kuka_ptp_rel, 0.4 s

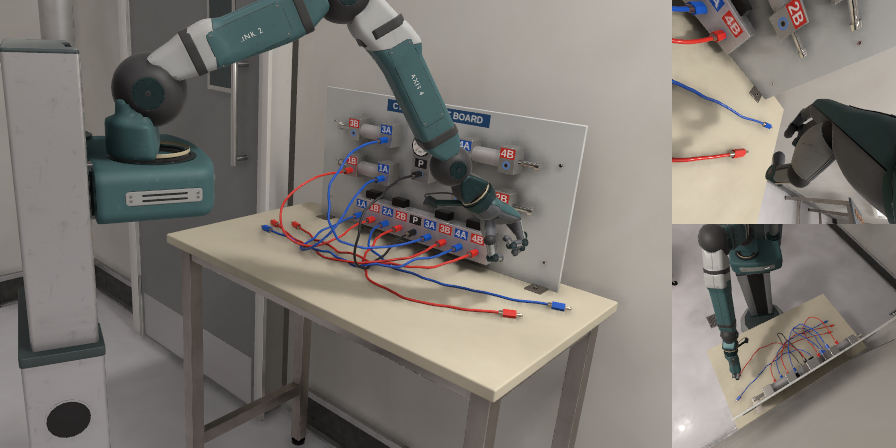R joints 13 55 93 -15 -29, 704 -154 970, 14 -33 -93, 98 17 9, 16, tips 17 25 106, 17 69 107, 7 44 74. Torso joints 795. Base. Camera -115 -1030 1396, 42 85 -31, 90 -43 5

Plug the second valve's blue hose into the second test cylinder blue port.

PTP_REL {A1 -0.49, A2 9.12, A3 -15.16, A4 3.75, A5 -15.70}
GRIP(16.0)
